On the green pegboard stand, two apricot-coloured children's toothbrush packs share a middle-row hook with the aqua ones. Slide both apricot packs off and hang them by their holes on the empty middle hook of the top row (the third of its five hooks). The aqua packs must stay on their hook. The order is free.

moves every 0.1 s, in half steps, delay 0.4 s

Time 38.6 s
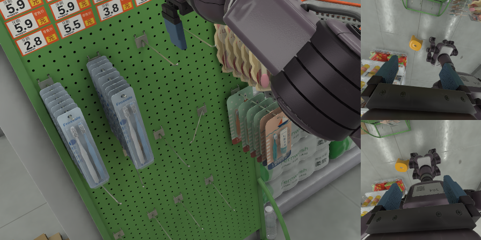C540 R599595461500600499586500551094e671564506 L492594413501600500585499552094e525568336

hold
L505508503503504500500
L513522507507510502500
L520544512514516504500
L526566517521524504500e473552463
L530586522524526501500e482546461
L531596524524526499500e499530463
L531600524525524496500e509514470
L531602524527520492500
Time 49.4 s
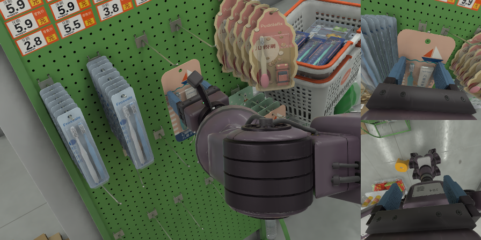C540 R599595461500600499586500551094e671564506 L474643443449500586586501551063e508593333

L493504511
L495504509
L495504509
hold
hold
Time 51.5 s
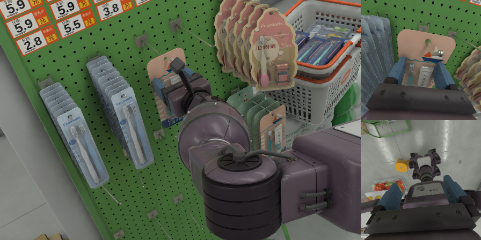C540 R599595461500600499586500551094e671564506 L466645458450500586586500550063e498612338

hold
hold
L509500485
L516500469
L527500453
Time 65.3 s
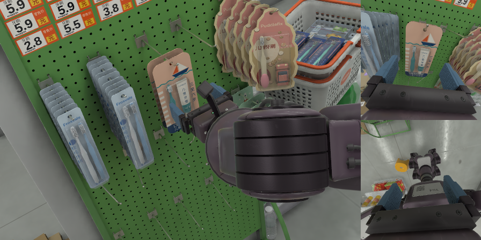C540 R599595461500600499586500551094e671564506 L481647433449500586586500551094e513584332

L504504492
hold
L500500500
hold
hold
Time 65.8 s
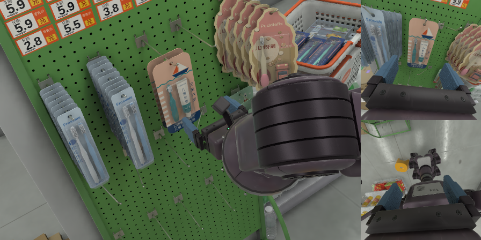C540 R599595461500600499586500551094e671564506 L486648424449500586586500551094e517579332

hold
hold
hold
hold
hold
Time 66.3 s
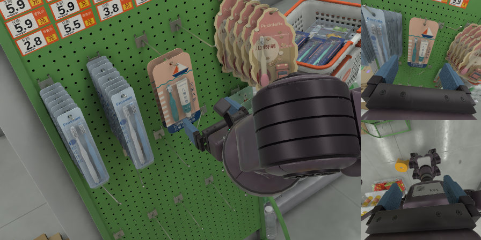C540 R599595461500600499586500551094e671564506 L486648424449500586586500551094e517579332

hold
hold
hold
hold
hold
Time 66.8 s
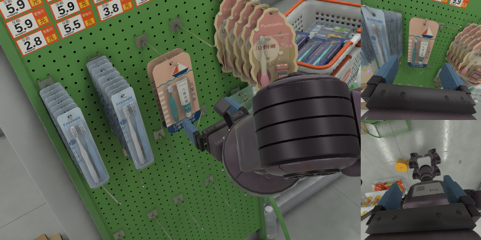C540 R599595461500600499586500551094e671564506 L486648424449500586586500551094e517579332

done
